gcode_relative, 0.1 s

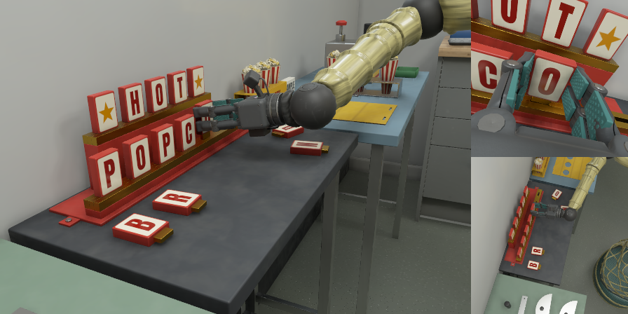R 843 134 86, 97 18 -18, 19 -98 0, 49. Camera 254 782 320, 59 -73 -35, -78 -62 -2

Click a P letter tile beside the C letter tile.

G91 G1 X0.2 Y-0.2 Z-3.5 A0.0 B0.0 C0.0 S39.1
